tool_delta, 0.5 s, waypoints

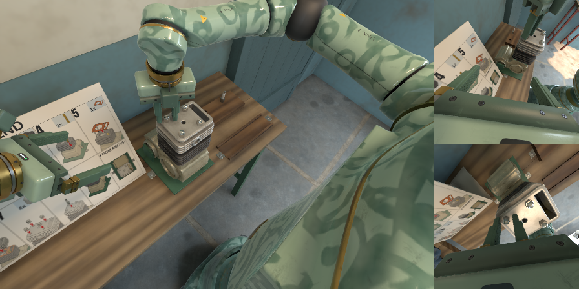R -53 447 362, -1 100 -1, 95 1 31, 25. L -201 434 240, 46 58 67, 83 -1 -56, 110. Base. Camera 1457, 12 83 55, 99 -15 0

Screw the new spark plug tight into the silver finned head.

R504504489500500496500 L500500500500500500501 B500500500
